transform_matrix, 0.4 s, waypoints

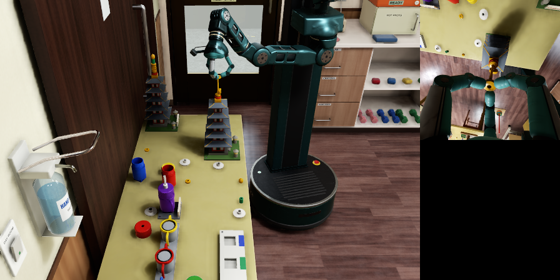R 252 -545 1094, 13 6 -99, -80 60 -7, 17, tips 0 -17 135, 15 9 136, -15 8 135. Base. Camera 1679 -915 1808, -80 19 -57, 23 97 -1
matrix: -0.591 -0.797 0.126 0.252 -0.798 0.600 0.058 -0.545 -0.122 -0.066 -0.990 1.094; gripper: 0.017; thumb: 0.000 -0.017 0.135; index: 0.015 0.009 0.136; middle: -0.015 0.008 0.135
base: 0.000 0.000 0.000

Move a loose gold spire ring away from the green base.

matrix: -0.591 -0.797 0.126 0.253 -0.797 0.601 0.059 -0.545 -0.122 -0.066 -0.990 1.072; gripper: 0.003; thumb: 0.000 -0.013 0.133; index: 0.008 0.003 0.130; middle: -0.009 0.004 0.131
